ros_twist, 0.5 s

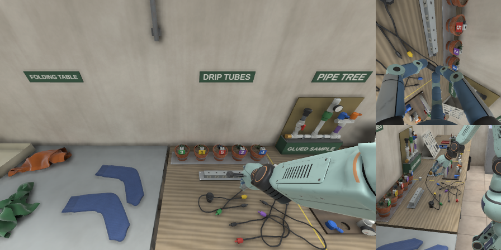R 427 -47 1036, 65 -14 -75, 58 -56 60, 16, tips 0 -33 147, 0 1 148, -14 2 148. Base. Camera 60 210 1550, 82 0 -58, 0 -100 0

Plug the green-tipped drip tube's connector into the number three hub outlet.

twist: {linear: {x: 0.093, y: 0.036, z: -0.106}, angular: {x: -0.33, y: 0.03, z: 0.49}}
gripper: {position: 0.017}
thumb: {thumb_x: 0.000, thumb_y: 0.000, thumb_z: 0.000}
index: {index_x: -0.003, index_y: -0.001, index_z: 0.001}
middle: {middle_x: 0.000, middle_y: 0.000, middle_z: 0.000}
cmd_vel: {linear: {x: 0.000, y: 0.000}, angular: {z: 0.000}}
